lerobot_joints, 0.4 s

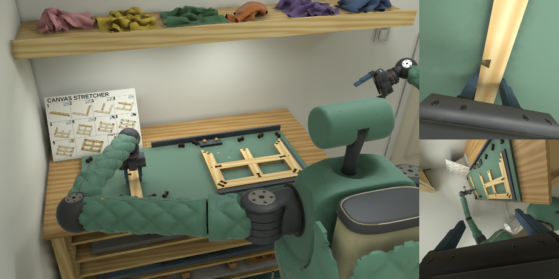R joints 82 83 -66 109 -34 75 -147, 631 -419 361, 3 86 -50, -10 -50 -86, 110. L joints 83 76 -90 103 87 -84 27, 703 565 43, 0 0 -100, 0 -100 0, 44. Torso joints 578. Base. Camera -743 615 1168, 81 -22 -55, -25 -97 0
{"right_j1.pos": 82.1, "right_j2.pos": 83.2, "right_j3.pos": -65.6, "right_j4.pos": 108.8, "right_j5.pos": -33.7, "right_j6.pos": 75.1, "right_j7.pos": -146.5, "right_grip.pos": 100, "left_j1.pos": 83.4, "left_j2.pos": 75.8, "left_j3.pos": -89.9, "left_j4.pos": 102.7, "left_j5.pos": 86.8, "left_j6.pos": -84.0, "left_j7.pos": 27.1, "left_grip.pos": 40, "t1.pos": 578.2, "forward.pos": 0.0, "left.pos": 0.0, "turn_left.pos": 0.0}

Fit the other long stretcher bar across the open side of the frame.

{"right_j1.pos": 82.0, "right_j2.pos": 83.3, "right_j3.pos": -65.7, "right_j4.pos": 108.9, "right_j5.pos": -33.7, "right_j6.pos": 74.9, "right_j7.pos": -146.8, "right_grip.pos": 100, "left_j1.pos": 84.5, "left_j2.pos": 76.0, "left_j3.pos": -89.1, "left_j4.pos": 103.1, "left_j5.pos": 87.5, "left_j6.pos": -85.8, "left_j7.pos": 27.2, "left_grip.pos": 30, "t1.pos": 580.7, "forward.pos": 0.0, "left.pos": 0.1, "turn_left.pos": 0.0}
